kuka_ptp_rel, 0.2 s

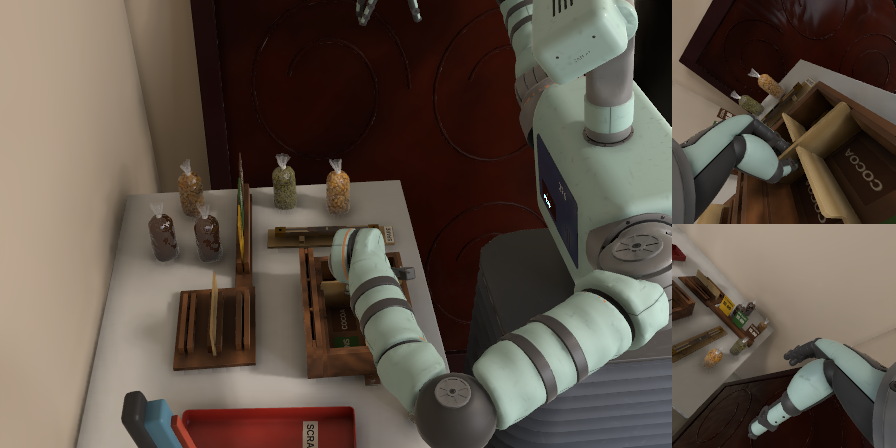R joints -35 94 97 120 146 -119 72, 335 -396 348, 0 0 -100, 100 0 0, 81, tips 13 -10 103, 18 89 104, 3 90 105. L joints 82 49 -68 113 96 -57 11, 449 -14 54, 3 -6 -100, -11 99 -6, 0, tips 13 -31 104, 19 -42 106, 4 -44 105. Torso joints 166. Base. Camera 545 837 923, -7 -76 -65, -100 9 0

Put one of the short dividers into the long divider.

L: GRIP(2.2)
L: SET_thumb({thumb_x 0.7, thumb_y 2.5, thumb_z 0.2})
L: SET_index({index_x -0.3, index_y -1.3, index_z 0.4})
L: SET_middle({middle_x 0.8, middle_y -1.4, middle_z 0.1})
